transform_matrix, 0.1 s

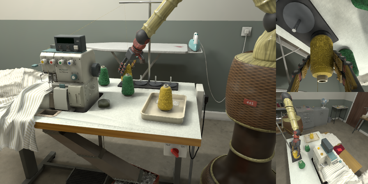R 383 -715 856, -1 -57 -82, 100 -2 0, 64. Base. Camera 1246 295 1246, -64 -67 -38, -72 70 -1
matrix: 0.023 1.000 -0.011 0.383 0.820 -0.025 -0.572 -0.715 -0.572 0.004 -0.820 0.856; gripper: 0.064
base: 0.000 0.000 0.000

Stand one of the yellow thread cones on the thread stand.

matrix: 0.022 1.000 -0.011 0.383 0.820 -0.025 -0.572 -0.714 -0.572 0.004 -0.820 0.857; gripper: 0.104
